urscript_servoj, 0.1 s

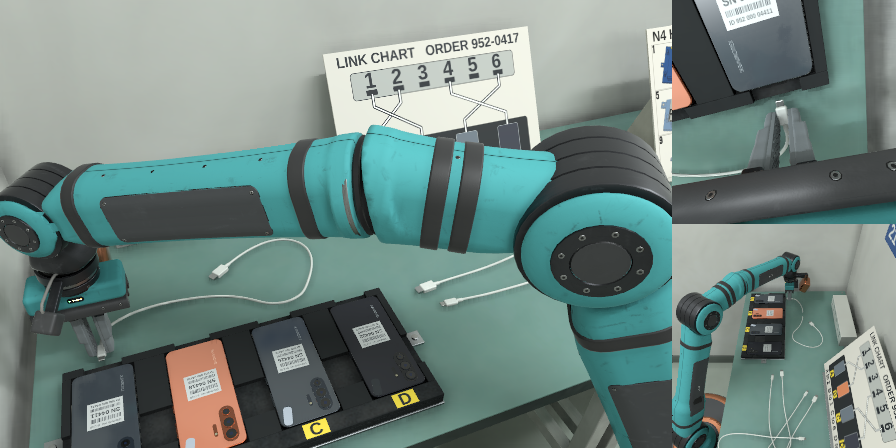R joints -59 23 80 0 76 58, 480 709 853, -1 0 -100, -2 100 0, 11. Camera -70 547 1433, 75 -23 -62, -30 -95 0
servoj([-1.0354, 0.4085, 1.4030, 0.0048, 1.3312, 1.0114])
rq_move(231)

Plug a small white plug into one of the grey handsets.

servoj([-1.0495, 0.3959, 1.4272, 0.0055, 1.3204, 1.0747])
rq_move(254)
